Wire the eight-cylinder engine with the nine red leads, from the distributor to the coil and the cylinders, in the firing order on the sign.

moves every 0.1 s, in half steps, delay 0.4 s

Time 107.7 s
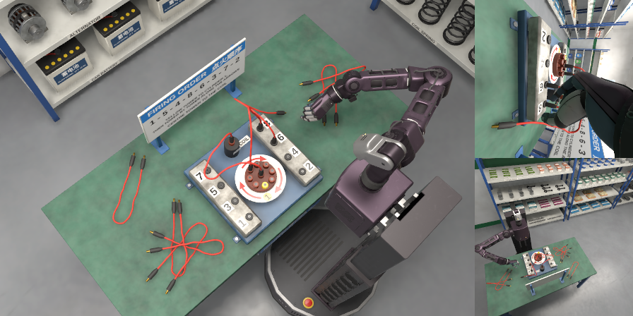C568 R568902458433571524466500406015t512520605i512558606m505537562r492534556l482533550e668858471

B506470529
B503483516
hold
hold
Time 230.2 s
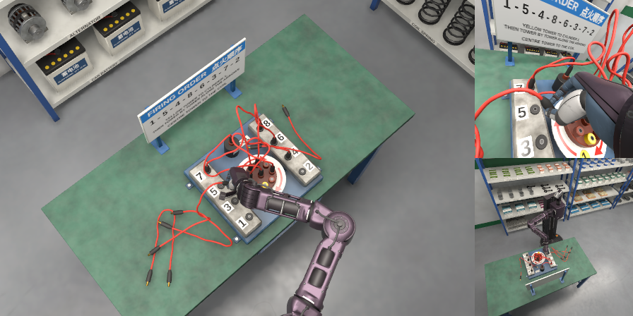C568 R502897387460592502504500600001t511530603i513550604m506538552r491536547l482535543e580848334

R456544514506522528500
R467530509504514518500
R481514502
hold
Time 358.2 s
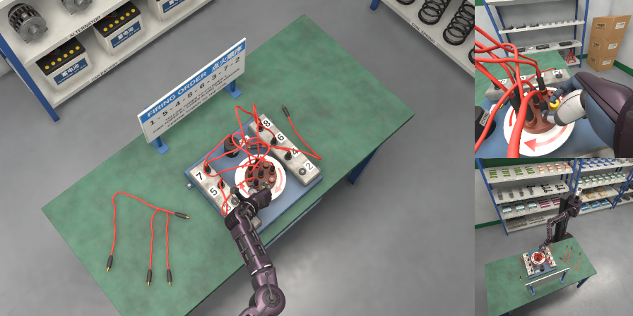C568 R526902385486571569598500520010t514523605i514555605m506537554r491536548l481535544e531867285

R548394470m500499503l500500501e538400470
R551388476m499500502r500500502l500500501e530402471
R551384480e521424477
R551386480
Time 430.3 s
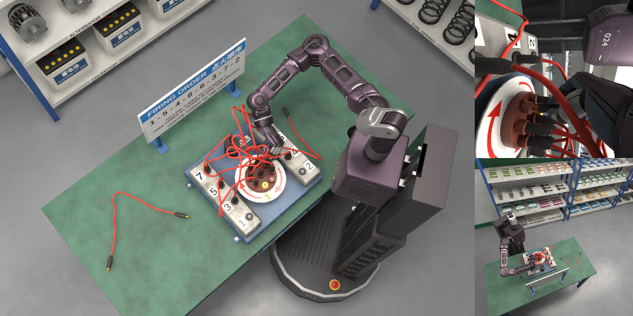C568 R535902411474568432587485452000t507531604i514549605m506538553r492536547l482536543e573860491

R498482497
hold
hold
hold
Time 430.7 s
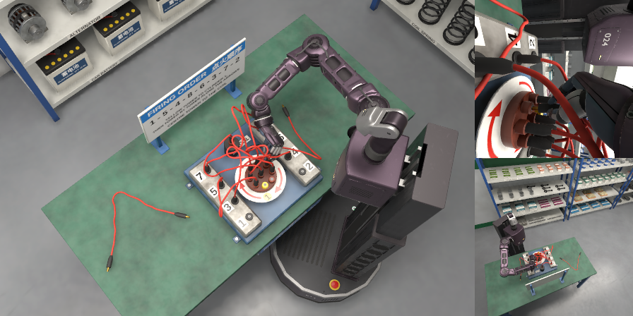C568 R535902411474569432586485452000t508530604i514549605m506538553r492536547l482536543e573859491

hold
hold
hold
hold
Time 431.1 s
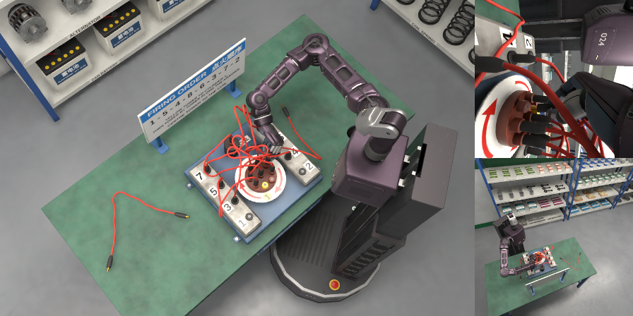C568 R535900411475569432587485452001t508530604i514549605m506538553r492536547l482536543e573859492

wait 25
R501506497
R501512497
R502518496
R502516496
R501512497
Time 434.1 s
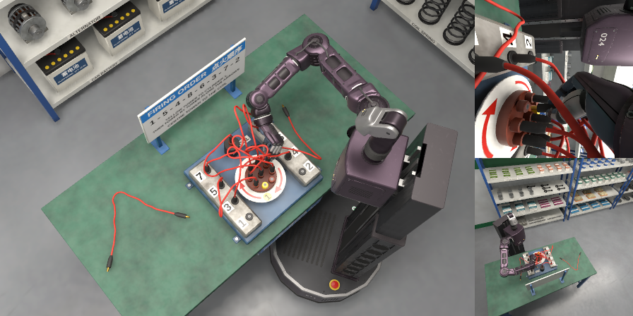C568 R535900411474569432587485452001t508530604i514549605m506538553r492536547l482536543e573859492

hold
hold
R500504496
hold
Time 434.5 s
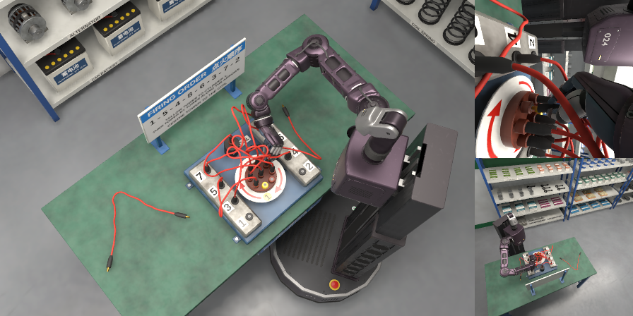C568 R535903411474569432587485452000t508530604i514549605m506538553r492536547l482536543e574860491

R500504496504500502500t507523491i503478490
R497506495508500509500t507523490e496486500
R495510496510500512500
R492516498509500511500i503477489
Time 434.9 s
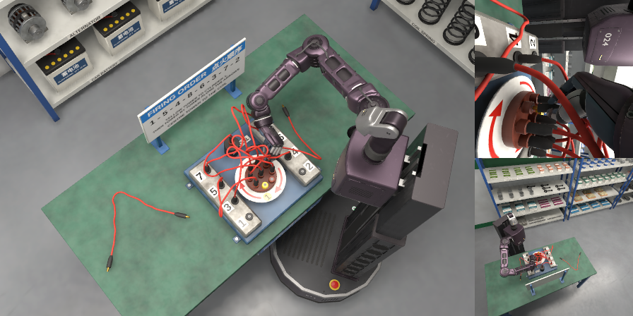C568 R535903411474569432587485452000t507530604i514549605m506538553r492536547l482536543e574860491

R490524499507500507500
R489530502
R489530502
R490526499
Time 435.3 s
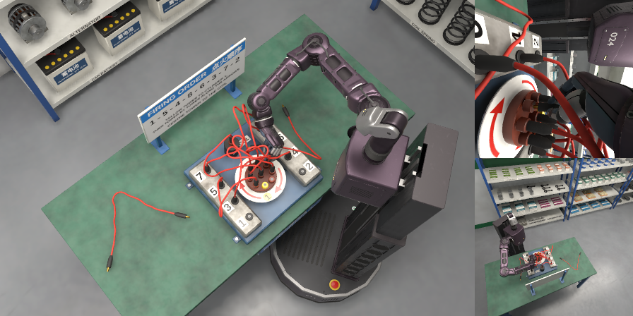C568 R535903411470570435587492452000t507532603i514550605m506538553r492536547l482536543e573858492

hold
hold
hold
hold
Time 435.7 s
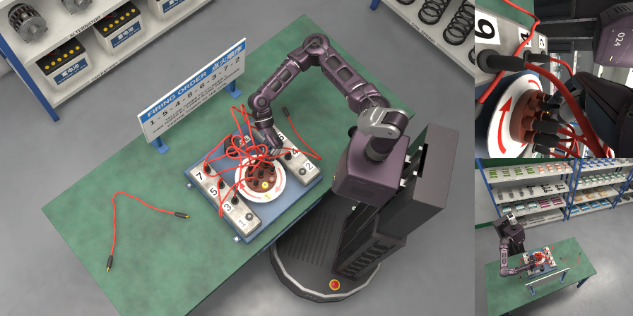C568 R534906412469570436587494452000t505532603i514550605m506538553r492536547l482536543e573859491

R497502492
R501494490
R501492490
hold
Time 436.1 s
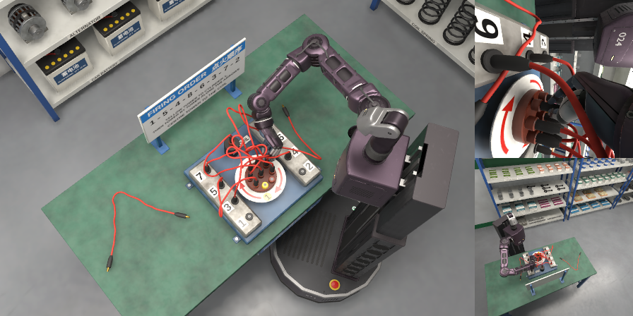C568 R534906412469570436587494452000t505532603i514550605m506538553r492536547l482536543e573859491

hold
hold
Rt507521492i502480491m500500501
Rt506511496i501491496m500499504r500499503l501499503
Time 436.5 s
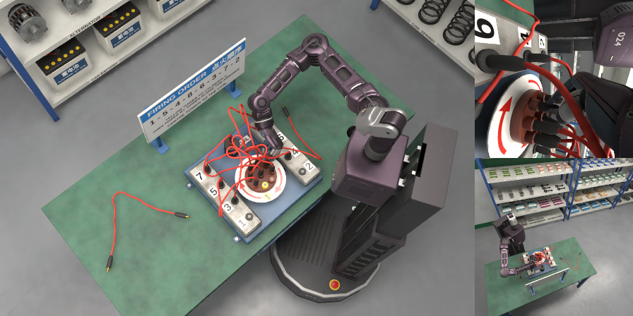C568 R534905412469571436587494452000t508530604i515548605m506538553r492536547l482536543e573859491

Rt505498500i498502500m500499508r500498507l501497504
Rt504494500i498507500l500498504
Rt504494500i498507500m500500505l499499503
Rt503494500i498507500m500500503r499500503l500499503
Rt501498500i498503500r499500503l500500503
Ri499500500r500500503l500500504
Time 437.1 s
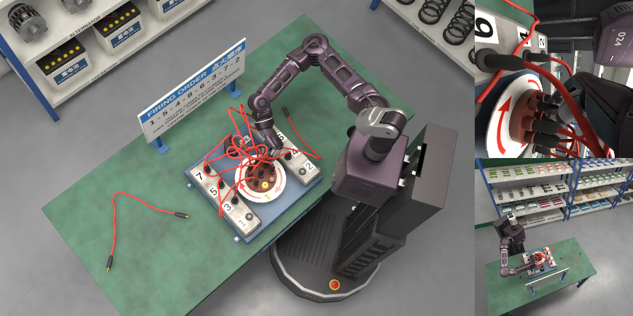C568 R534905412469571436587494452004t511527604i514551605m506537559r492534553l483533546e573859491

R505490504l500500504
R512476516
R520458532i500499500r500501501l500500501
R530442543l500500499
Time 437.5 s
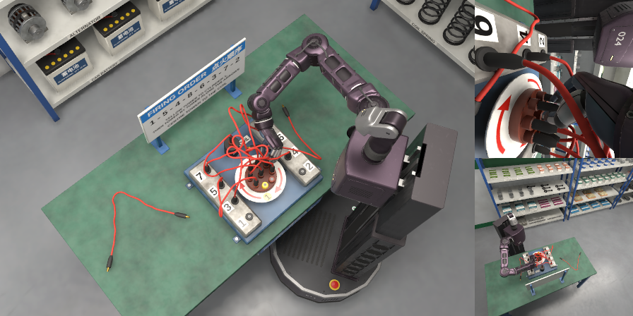C568 R534905411469570436587494452011t513523604i512556605m506537562r491533556l482533550e573859491

R534426542t499497500i500503500r500501500l500500498e554456529
R542414532r500500498e554454525
R546404516e548452519
R552396500e547456517
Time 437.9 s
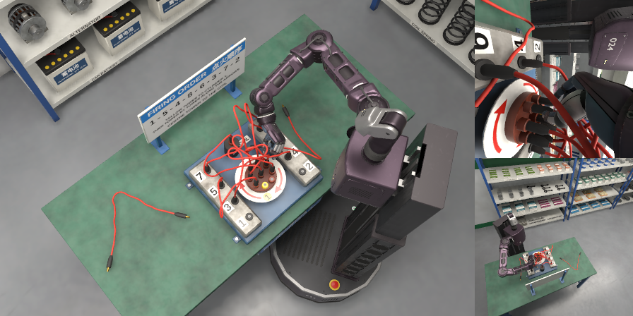C568 R537899417469571436587495452010t513523604i512555605m506537562r492534558l482533552e579855495

R556390488e540454510
R557388482
R555390479
R554392477
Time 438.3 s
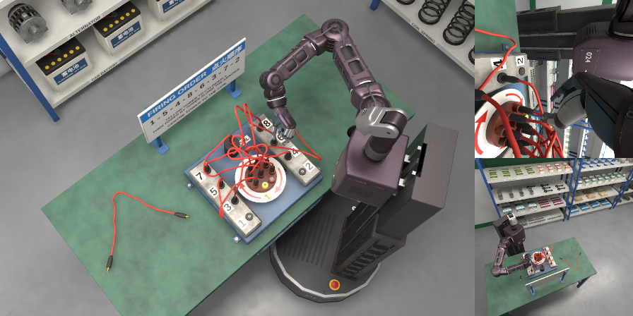C568 R546881421469571436587495451015t512520604i513558605m506537562r492534556l482532550e589846499

R548402479
R540420484e516466499
R526448488
R512476492
